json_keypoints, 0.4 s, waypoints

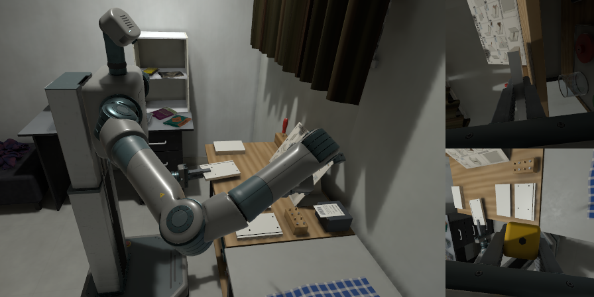R 572 -408 393, 0 54 -84, -14 -83 -54, 42. L 412 209 31, 99 17 1, 0 3 -100, 16. Base. Camera 263 -1051 909, 15 86 -50, 99 -15 4
{"right": {"points": [571.8, -473.0, 493.7, 576.0, -382.1, 409.7, 567.5, -433.4, 376.4]}, "left": {"points": [293.6, 188.5, 30.5, 411.8, 209.7, 13.5, 411.8, 208.5, 49.1]}, "base": [0.0, 0.0, 0.000]}

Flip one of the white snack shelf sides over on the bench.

{"right": {"points": [571.6, -472.9, 494.8, 575.1, -386.1, 408.1, 568.0, -429.1, 380.2]}, "left": {"points": [293.9, 187.4, 8.1, 412.2, 208.0, -1.1, 412.0, 207.9, 18.9]}, "base": [0.0, 0.0, -0.001]}
